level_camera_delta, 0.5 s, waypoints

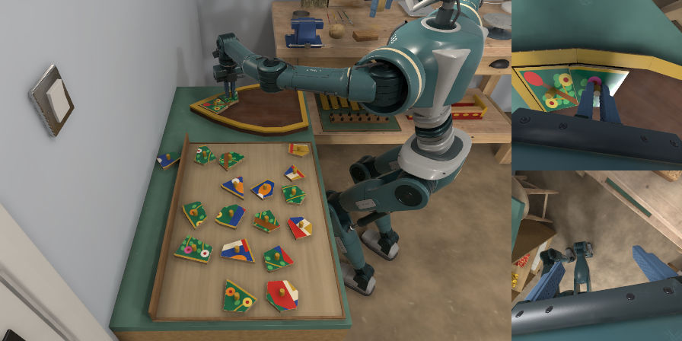R 494 511 1410, 0 100 0, 69 0 72, 110. L -101 748 1178, -1 100 1, 93 0 38, 11. Base. Camera 801, 0 71 71, 100 0 0

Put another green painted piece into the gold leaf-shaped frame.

R500500500 L497506500500500500489 B500500500
